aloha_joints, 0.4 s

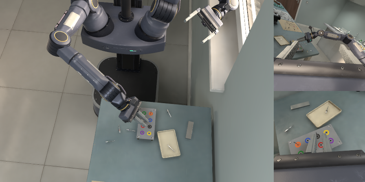R joints 3 76 49 67 133 -30 -31, 622 160 66, 26 71 -65, 94 -34 0, 14. L joints -1 -23 -63 122 51 86 80, 272 345 319, 73 -68 -7, -60 -69 41, 110. Torso joints 519. Camera 1257 160 1396, -51 -3 -86, -10 100 2
[-0.024, -0.409, -1.099, 2.122, 0.891, 1.501, 1.396, 1.00, 0.059, 1.332, 0.849, 1.173, 2.323, -0.518, -0.541, 0.13, 0.519]

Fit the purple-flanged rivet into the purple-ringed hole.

[-0.024, -0.410, -1.099, 2.122, 0.891, 1.502, 1.396, 1.00, 0.135, 1.503, 1.092, 0.840, 2.407, -1.001, -1.114, 0.13, 0.519]
